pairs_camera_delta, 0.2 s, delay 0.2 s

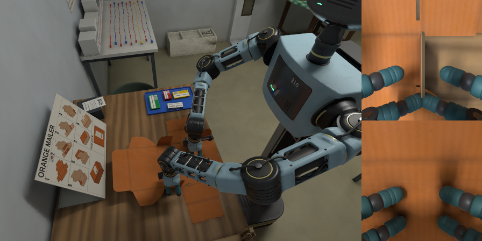R 62 168 1037, 0 65 76, 23 74 -63, 34, tips 19 -25 110, 19 25 110, -19 25 110, -19 -25 109. L -41 275 879, -2 65 76, 23 74 -63, 34, tips 19 25 110, 19 -25 110, -19 -4 112, -19 6 112. Base. Camera 897, 0 -65 -76

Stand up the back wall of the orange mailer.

R: position x=-1 y=+4 z=+8 rotation rx=+0.3 ry=+0.1 rz=+0.2 grip=+6 thumb thumb_x=+0 thumb_y=-2 thumb_z=+2 index index_x=+0 index_y=+5 index_z=+3 middle middle_x=+0 middle_y=+4 middle_z=+3 ring ring_x=+0 ring_y=-3 ring_z=+2 | L: position x=+48 y=-22 z=-8 rotation rx=-0.1 ry=-0.7 rz=+0.6 grip=-1 thumb thumb_x=+0 thumb_y=+0 thumb_z=-1 index index_x=+0 index_y=-1 index_z=+1 middle middle_x=+0 middle_y=+9 middle_z=-6 ring ring_x=+0 ring_y=-9 ring_z=-6 | base forward=+0 left=+0 turn_left=+0.0
